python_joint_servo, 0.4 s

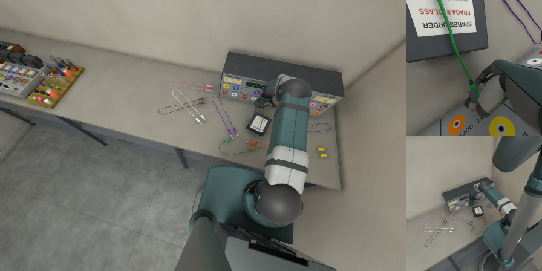R joints 2 77 64 24 -109, 708 -56 894, 39 -58 -72, -7 76 -65, 3, tips 19 33 106, 18 58 107, 6 46 62. Torso joints 850. Base. Camera -2 189 1778, 40 11 -91, 26 -96 0
arm.servo_j([0.029, 1.343, 1.119, 0.413, -1.906])
arm.gripper.move(0.003)
arm.move_thumb(0.019, 0.033, 0.106)
arm.move_index(0.018, 0.058, 0.107)
arm.move_middle(0.006, 0.046, 0.062)
torso.move(0.850)
base.move(0.000, 0.000, 0.000)

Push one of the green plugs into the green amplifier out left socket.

arm.servo_j([0.029, 1.355, 1.093, 0.425, -1.906])
arm.gripper.move(0.000)
arm.move_thumb(0.019, 0.042, 0.102)
arm.move_index(0.020, 0.049, 0.103)
arm.move_middle(0.006, 0.045, 0.062)
